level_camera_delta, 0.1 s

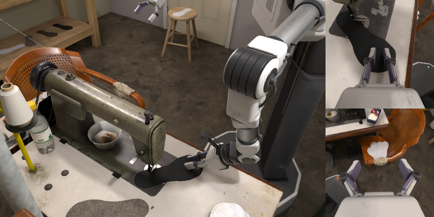R -94 560 1340, -61 63 -48, -65 -6 75, 96. L 105 781 633, -72 63 29, 38 0 93, 20. Camera 1562, 1 65 76, 100 -1 0

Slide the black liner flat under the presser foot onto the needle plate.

R499500500500500500500 L466504515500480501499
